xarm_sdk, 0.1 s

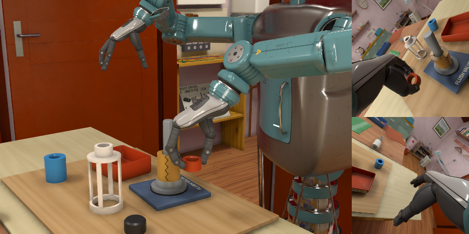R 526 -181 260, 0 0 -100, 100 0 0, 96, tips 15 -12 123, 21 106 124, 4 106 125. L 447 281 130, 0 0 -100, -100 -1 0, 31, tips 15 -24 124, 21 -70 125, 3 -70 125. Base. Camera 670 1128 447, -21 -94 -25, -98 22 -1
right.set_servo_cartesian([526.2, -181.5, 260.5, -180.0, 0.0, 90.1])
right.set_gripper_position(850)
right.move_thumb(15.0, -12.0, 123.1)
right.move_index(21.2, 105.6, 124.3)
right.move_middle(4.0, 106.3, 125.3)
left.set_servo_cartesian([446.9, 281.4, 129.6, 179.9, 0.1, -89.3])
left.set_gripper_position(272)
left.move_thumb(15.3, -24.2, 123.9)
left.move_index(21.0, -69.9, 125.1)
left.move_middle(3.1, -70.1, 124.9)
base.move(0.0, 0.0, 0.0)

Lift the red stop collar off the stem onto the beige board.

right.set_servo_cartesian([526.3, -181.7, 260.3, -180.0, 0.0, 90.0])
left.set_servo_cartesian([440.4, 305.5, 81.8, 179.9, 0.1, -97.3])
left.set_gripper_position(143)
left.move_thumb(19.3, -56.7, 111.9)
left.move_index(20.0, -47.9, 118.1)
left.move_middle(4.1, -58.6, 121.1)
